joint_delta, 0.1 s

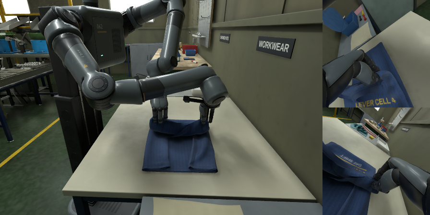R joints 42 28 -37 80 88 -74 -61, 566 -22 911, -5 17 -98, -12 98 17, 0, tips 15 35 124, 23 47 124, 6 52 125, -13 47 121. L joints 112 23 -122 104 -103 21 -129, 376 -80 909, -6 20 -98, -45 87 20, 1, tips 15 -35 124, 24 -50 125, 6 -54 125, -13 -48 121. Torso joints 731. Base. Camera 639 -751 1268, -31 87 -39, 94 34 -1

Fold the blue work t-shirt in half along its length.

R500502503494503498492500t506533486i498483492m500490495r500500500 L497489503484518501485499t506466485i499518492m500508496r500500500 B500500500
